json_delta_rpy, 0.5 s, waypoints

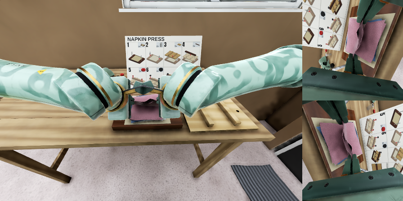R 526 -50 114, 69 13 -71, 72 -1 70, 2. L 526 56 114, 69 -15 -71, -72 0 -69, 2. Base. Head -3 41. Camera 245 -4 362, 75 -4 -66, -5 -100 0

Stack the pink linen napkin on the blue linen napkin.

{"right": {"position": {"x": -1.2, "y": -0.1, "z": -3.2}, "rotation": {"roll": -0.1, "pitch": -0.3, "yaw": 0.0}, "grip": 0.00}, "left": {"position": {"x": -1.8, "y": -0.8, "z": -3.7}, "rotation": {"roll": -0.1, "pitch": -0.7, "yaw": 0.0}, "grip": 0.00}, "base": {"forward": 0.0, "left": -0.2, "turn_left": 0.0}}
